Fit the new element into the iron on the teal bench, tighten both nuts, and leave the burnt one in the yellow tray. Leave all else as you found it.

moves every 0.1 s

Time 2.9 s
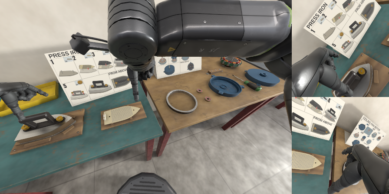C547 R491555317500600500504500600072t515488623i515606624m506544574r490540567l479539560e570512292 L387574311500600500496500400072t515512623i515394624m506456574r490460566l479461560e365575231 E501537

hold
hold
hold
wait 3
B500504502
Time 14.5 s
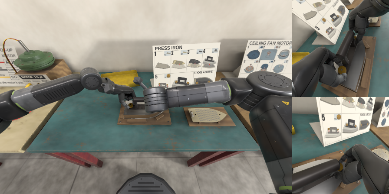C547 R514598329479595521570500571010t515530624i515566625m507544573r490541565l479539559e585546298 L480599330520596479427500432009t516470624i516436625m507457570r491460562l479461556e386554282 E500537

R503500501500445499500t502513496i502487496m500500497l501500497 L500499497500468501500m500500497l501499498
R502499501500441500500t501513496m500500497r500500497l501500497 L500499497500464501500m500500497r500500497l500500498
R501499502500445500500m500500497r500500497 L499499497500461500500
R501499502500450500500t499512497i502487497m500500497l500500498 L500499497500458500500i501512497m500500497r500499497l500500498
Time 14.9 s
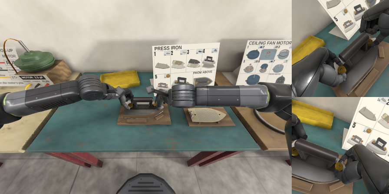C547 R514599330471596500501500600008t517531624i515565625m507544569r490540561l479539555e604545286 L480599330527596490467499405008t514469624i516435625m507457566r490460559l479460554e384553282 E500537

R500499501500455500500m500500497r500501497l500500498 L500499497500452500500
R500499501500459501500 L500499497500446500500
R499499501500463502500i502487496m500500497r500501497l500501498 L501499497501442500500t503489497i501513496m500499498r500499499l500499499
R499499501500465501500 L502499496500440500500t502489497i501512496e560499538
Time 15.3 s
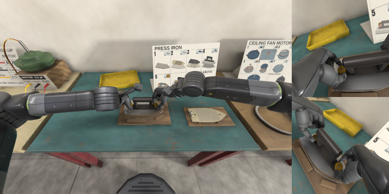C547 R514598330476596484445500584008t516531624i515565625m507544566r490541558l479540553e609545282 L480599330527596511539500408008t515469624i516435625m507456564r490459557l479460552e398556292 E500537

R499499500500474501500t500505499i501494499m500500499r500500499 L501499497500454501500t501495499i501506499m500499500e550488528
R499499500500485501500t500501500i500501500m500500502r500500501l500499501 L501498498500474501500t499500500i501500500m500501501r500501500l500501501e528485515
R499499499500493500500t500499500i500502500 Lt500501500i500499500
Ri500502500r500500501 L499499498t501501500i500498500
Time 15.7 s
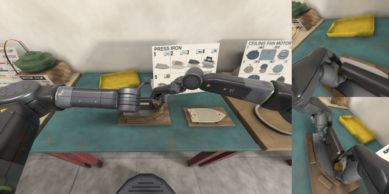C547 R514599331481596479426500567010t517530624i515567625m507544566r490541558l478539553e608547283 L480599330520595522574500433010t514470624i516434625m507456564r490459557l478460552e411553300 E500537

Rt499498499i500502500 Lt501502500i500498500
Rt499498499i500502500
Ri500502500 Lt500502500m500500501r500500501
R500499499500503500500t500499500i500502500 L500499500500504500500t500502500i499500500m500500505r500501502l501501502e496494499
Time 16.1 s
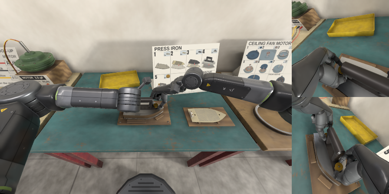C547 R514599330481596478425500566014t516528623i515569625m507544567r490541559l478539553e608547284 L480599330520596522574500433013t515472624i516432625m507457564r490459557l478460553e411552300 E500537

R501499499500514500500i500501500 L499499501500524500500t500502500m500500506r500499504l501502503e474488488
R501499499500525500500 L499499502500545500500t500502500m500500505r500499504
R501499498500532500500e504493496 L498499502500556500500r500500503l500500502e444494465
R500499497500535500500t500499500i500499500m500500503r500500502l500500503 L498499502500557500500m499500502r500501503
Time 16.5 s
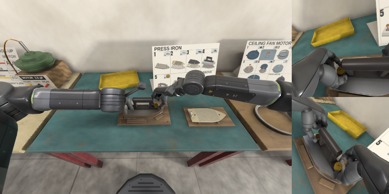C546 R514599331475596485448500585015t516527624i515570625m507544567r490541559l478539553e609544282 L480599331527596509532500405015t515474624i515432625m507457570r491459562l479462556e396549292 E500537

R500499497500540500500t500498501m499500505r500500504l501500503e494512506 L498499502500553499500m499500502r500501503l501500502
R500499498500544500500t499498501m499500505l501499503 L499498502500548499500m500500502l501500502
R500499498500550500500m500499503r500501503l501500502 L500498502500543499500m500500502r500500502
R499498498500556500500t500502500i500498500m500500503r500499504l500500503 L501497502501540499500t500499500i499502500m500499502l500499502e494496494
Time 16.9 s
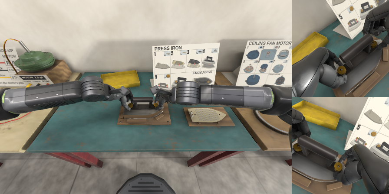C547 R514599330471596501506501600016t515525624i515569625m506543572r490541563l479538557e604547286 L480599331526596488464498407015t515474624i515432625m506457572r491460565l479462558e385548283 E500537

R498499497500559500500t500505500i500495500 L501498501501536498500t500496500i499505500
R498499496500558499500e438499531 L501498501501533498500i500505500r499500501
R498499497500540499500t500502500i500499500e454498520 L501498501500523499500t500497501m500500501
Rt501505499i501496499m500500499r500500499l500501499 Lt501498500i501504499
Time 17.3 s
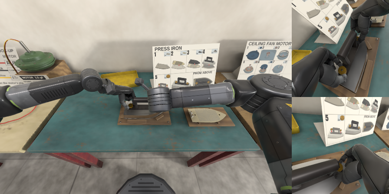C546 R514599330479595521572500570012t515528625i515565625m506544574r490540566l478539559e584548298 L480599331520596479427500431011t515472624i515435626m506456574r490460566l479461560e387549283 E500537

R502500500500486499500t501510497i501491497m500500497r500500497l501501498 L501499499500493500500t501492498i502509497m500500497r500500497l500500498
R503500501500459499500t502513496i501488496l501501497 L501499498500478500500t501488496i502512496
R504500501500444499500m500500497r500500497 L500499497500468500500m500500497r500500497l501500497
R503499502500441500500t500514496i502489497m500500497r500500497l500500498 L500499496500464501500t501488496m500500497r500500497
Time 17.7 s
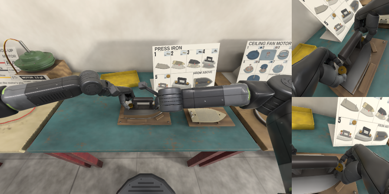C547 R514599330473596510536500593009t516530624i515563624m506544571r490540563l479540556e597546292 L480599331524596484446499416009t514471624i516437625m506456571r490460563l479461557e385547282 E500537

R502499502500445500500m500500497r500500497l500500498 L500499496500461501500t502487496i501513496m500500497l501499498e504507505
R501499501500451500500m500500497r500500497l500500498 L501499497500458500500t503488497m500500497r500500497l500500498e512512512
R501499501500456501500t498513496m500500497r500500497l500501498 L501499497501451500500i502514496m500500497l500500498
R501499502500460501500 L501499496501445500500m500500497r500499497l500500498e539503532
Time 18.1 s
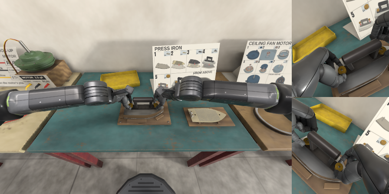C547 R514599330474596489466501594009t516530624i516564625m507544567r490540559l479540554e609545283 L480599331529596500503499400009t514470624i515437625m506456567r490460560l479460555e389550286 E500537

R501499502501464502500i502487496m500500497r500501498l500501498 L502499496500442501500e554496539
R500499502501466501500t499511497i501488497 L503499496500441501500t503489497i501512496m500500498l500500498e561494538
R500499501500475501500t500505499i501495499m500500499 L503498497500456501500t501495499i500506499m500500499l500500499e551494527
R501499501500486501500t499500500i500501500m500500502r500499501l500500501 L502498498500477501500t500501500i501500500m500500501r500501501l500500501
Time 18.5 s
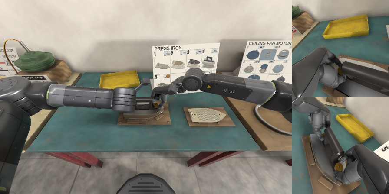C547 R514599331480596479429500570009t516530624i515564625m507544564r490541557l478541552e608546283 L480599330522595521570499429009t513470624i515436625m507456565r490459558l478460552e409548299 E500537

R501499500500503501500t499499500 L500499499500508501500i501499500
R501499499500519500500t499499500i500502500 L499499501500537501500t501502500i500499500e462495480
R500499497500530499500t500498500i500502500e505492495 L497499501500554501500t501502500i500499500
R500499496500535499500 L497499501500559500500t500503500i500499500
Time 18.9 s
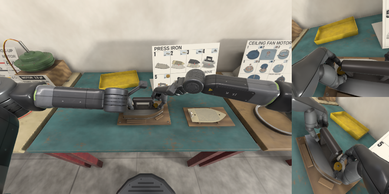C547 R514599331476596484444500583012t516528624i516567625m507544566r491540558l478541553e609545282 L480599331527596511539500408013t514473624i516434626m507456566r490460559l478460554e399546293 E500537

R500500496500539500500e498510503 L498500501500556500500
R500499498500543500500e489514510 L500499502500551500500t500501500e470495474
R500499498500548500500 L501498502500545499500i500499499m500501503r500500502l500500502
R500497498501554500500 L501497502500540499500i500499500m500500505l501501502e491492491
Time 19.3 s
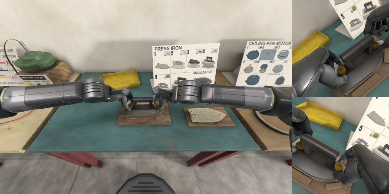C547 R514599330471596499500501600014t516527624i516568625m507544566r491540558l478541553e605549286 L480599330526596490468499405015t514475624i516433625m507456567r490460560l478460554e386545283 E500537

R499498497501557500500t499503500i499497500m500500508r500500508l501498507 L500498502500536499500t501496501i499504500m500500508r500499506l501501505
R497499497500558500500e439499533 L500498502500534499500i499503500
R498499498500547499500t499500500i500496500 L501498501500526498500t501496500i500504500
R499499498500528499500t501504499i501498499r499501501l500500501 L501498500501516499500t501496499i501504499m499500500
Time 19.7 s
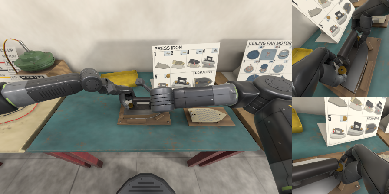C547 R514598330478595521569500573012t514528624i515565625m507544574r491540566l479539560e586549297 L480598331521596479429500429012t515472625i515435625m507457574r490460565l479461559e386545283 E500537

R501499499500499499500t501509498i501494498m500500498r499501498l500500498 L501499499501501500500t501491497i502509497m500500497r500500498l500499498
R502499500499468499500t502514496i502489496m500500497r500500497 L501499498500484500500t501487496i502513496r500500497l501500497
R503499502499449500500m500500497r500500497l501500497 L500499497500471501500m500500497l501500497
R503499502500441500500i502489497m500500497r500500497 L500499497500465501500t501487496i501512496m500500497r500500497l501500497
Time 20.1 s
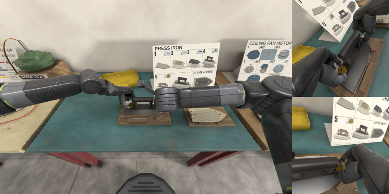C547 R514599330474596512543501590009t516530624i516564624m507544571r490540563l479539557e595548293 L480599331523596483442500419009t515470624i516437625m507456571r490460563l479461557e385544282 E500537

R502499502501444500500i501489497m500500497r500500497l501501497e547496469 L500499497500463500500i501513496m500500497r500500497
R501499502501449501500t499512497m500500497r500500497 L500499497500460500500t503488497m500500497l500500498
R501499502500455501500m500500497r500500497l500500498 L500499497500456500500m500500497r500500497l500500498
R501499502500459501500m500500497r500501497l500500498 L501499497500449500500
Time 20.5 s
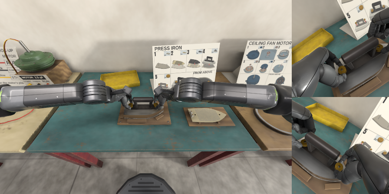C547 R514599330473596491472501596009t516530624i515564624m507544568r490540560l479540554e609546283 L480599331529596498494499400009t514470624i515437625m507456567r491460559l479461554e388543285 E500537

R500499502500463501500 L502499497500444500500m500500497r500499497l500499498
R500499502500465501500m500500497r500501498l500501498 L503499496500441501500e558502539
R500498501501470501500t499508498i501492498m500500498 L503498497500446501500t502492498i501508498r500500499e558502533
R500498501501480501500t500502500i500498500m500500501r500500501l500500501 L502498497500465502500t501498500i500502500m500500501r500501501l500501501
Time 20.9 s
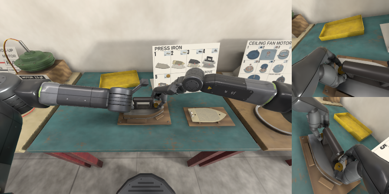C547 R514599331479596480431500572009t516530624i515564624m507544564r490541557l479541552e609547283 L480599330523595519566499425009t514471624i515437625m507456565r491459557l479460552e408545298 E500537

R500499500500490501500t500499500i500501500 L501499498500485501500t501501500i500499500m500500502
Rt499499500i500501500 L500499499500496501500t501502500i500499500
Rt499498500i500501500 Lt501502500i500499500
Lt501502500i500498500
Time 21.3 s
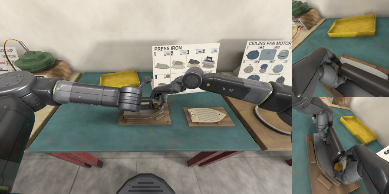C547 R514599331481596478425500566012t516528624i515566625m507544566r490541559l478540553e608548283 L480599330519596522576500435013t514473624i515434625m507456566r491460558l478461553e413545300 E500537

Lt501502500
Lt501502500
R500498499500509500500 L500499499500516500500t501502500
R501498499500521500500 L499499500500539500500t501502500e460495480
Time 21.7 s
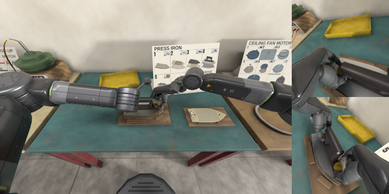C547 R514599331479596479431500572013t516527624i515567625m507544566r490541559l478540553e608548283 L480599330522596519565500424015t514474624i515433625m507456567r491460558l478461553e410545299 E500537

R501498498500529499500t500498500m500500502r500499501l500499501 L498499500500553500500
R500499497500533499500r500499502 L497499500500556500500m500500502r500500502l501500502e446499464
R499499497500538499500e497503503 L498499501500555499500m500501503l500500503
R500499497500542500500 L499499502500551499500m500501503
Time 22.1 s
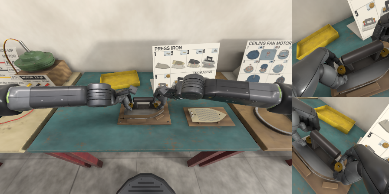C547 R515598331473596492473501596015t516526624i515567625m507544568r490540561l478539554e609545282 L480599330528596497493499400016t515475624i515432625m507457569r491460560l479461555e390544287 E500537

R500499498500548500500 L500498502500546499500i500499500m500501503r500500502l500500503e482493482
R500499498501553500500 L501497503500540499500m500500502
R499499497501556500500t499505500i500497500m499500507r500500506l501500505 L501497503500536498500t500496501i500505500m499499504r499500506l501500504
R498499496500558500500 L500499502500533498500
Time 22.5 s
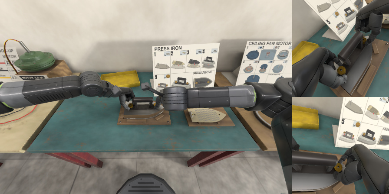C546 R514599331473595513545500589013t515526625i515566625m506543572r491540564l479539557e597547292 L480599331523596482441499419013t515474624i515434626m506457573r490460564l479461559e386542283 E500537

R498499497500550499500t499502500i500499500r500501504e445501526 L500498501501528499500t500496500
R498499498500530499500t502507498i501496499m500500499r500501499l500501500 L501498500501517500500i500503499r500499500
R501499499500502499500t502511496i501491497m500500497r500500497l500500497 L501499499500502500500t500492498i501508498m500500498r500499498l500500498
R503500500499471499500t502511497i501491497m500500497 L501499498500485500500t501488497i502513496m500500497r500500497
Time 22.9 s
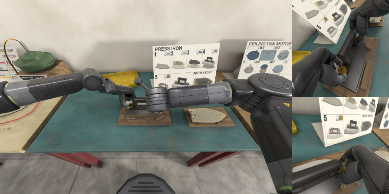C547 R514599330478596520568500574010t515529624i515564624m506544572r491540564l479540557e584548298 L480599331521595479429499429010t515471624i515437625m506457573r490459565l479461559e387544283 E500537

R504499501499451500500t501505499i501496499m500500497r500500497l501500498 L500499497500473500500t501487496i502513496m500500497r500500497l501500497
R503499502500443500500t500507498i501496499m500500497r500500497l501501498 L500499496500467501500t502486496i502514496m500500497r500500497
R502499502500444500500t499510497i501493498m500500497l500501498 L500499496500464501500m500500497r500500497l501500497
R501499501500449500500t499511497i501492498m500500497r499500497l500500498 L501499497500461500500t503488497m500500497r500500497
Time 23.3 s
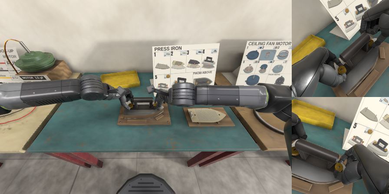C546 R514599331472596499498501600010t516529624i516564624m506544568r491540561l479540555e603546287 L480599331527596490469499405008t514470624i515436626m506456569r490460561l479461556e386541282 E500537

R501499501500455501500t499512497i501490497m500500497l500500498 L501499497500458500500t503489497i502514496m500500497r500500497l500500498
R501499502500459501500m500500497r500501497l500500498 L501499496500451500500t503490497i501512496m500500497r500499497l500500498
R501498502500462501500t499512497i501488497m500500497l500501498 L502499496501445501500t503491498i501511497m500500497l500499498e544500535
R501498502501464502500m500500497r500501498 L502499496501441501500t502493498i501510497m500500497r500499498l500499498e557499539
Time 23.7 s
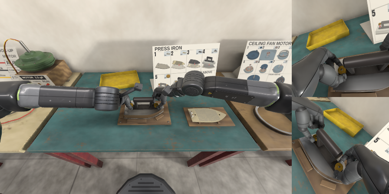C547 R514598331477596483445501583009t516530624i515564625m506544564r490541558l479541552e609545282 L480599330528595511538500408009t514470624i515436625m506456565r490459558l479460553e396542291 E500537

R500498502501468502500t499509498i501491498m500500499 L503499496500444501500t502495499i501507498e560501535
R500498501500478501500t500503499i501497499m500500501r500500501 L503498497500461501500t500498500i500502500m500500501r500500501l500501500
Rt500499500i501500500m500500502l500499501 L502499498500485501500t500499500i500499500l500501501
R501499500500508500500i500501500 L499499499499518501500t501501500i500499500
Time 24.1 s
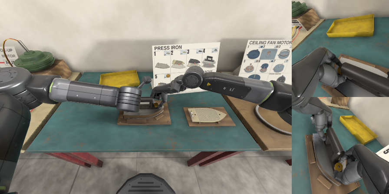C547 R514598331480596478426500568011t517528624i516565625m506544565r490541558l478540552e608548283 L480598330521595521572500431011t513471624i515434626m506457565r490459558l478461553e412542299 E500537

R501499499500523500500t499499500i500501500 L498499501499543501500t501502500i500499500m500500501e454496476
R501499497500532500500 L497499501500555500500t500503500i500499500
R500499496500534500500 L498499501500557500500t500503500i500498500e448500464
R500500497500539500500e495507505 L499500501500554500500
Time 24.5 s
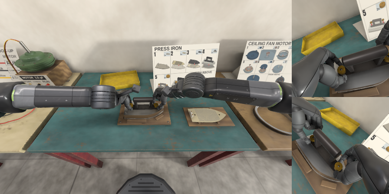C546 R515599331473596489462501593013t516528624i516567625m506544565r490541558l478540553e610544282 L480599330528596501506499400015t514474624i515432626m506457566r490459559l478461553e393542289 E500537

R500499498500544500500i500499499 L500499502500550500500m500500501l501500501e472496476
R500498498500550500500 L500498502500544499500m500500502r500500502l501500502e485492485
R499498497501554500500t499500500i499502500m500499506r500499504l501499504 L500498502500539499500t501499500i500503499m500500508r500501507l500500505
R498498497501557500500t499503500i499501501m500500509r500499508l501499507 L500497502501535498500m500500508l500500505
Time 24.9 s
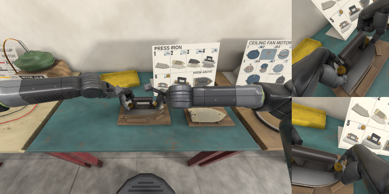C547 R514598330472595510533500594013t515527624i515568625m506543569r490540561l479539555e601546289 L480599330524596484448499415014t515474624i515433625m506457571r490460563l479461557e386539282 E500537

R498499497500558499500t500508498i500495499m500500505r500500505l500500504e439497532 L501498502501533498500t501495499i501507498m500499505
R498499497500544499500t502514496i502488497m500501498r499501499l500501499e449489522 L501498501501524499500t500497500i500503500m500499502
R499499499500524499500t503514496i502489497m500500497r500500497e470486511 L501498500500514500500i500501500
R501499500500508499500t504513497i502489498m500500497r500500497l501501498 L501498499500506500500t501494499i501505499m500500498r500499499l500500499
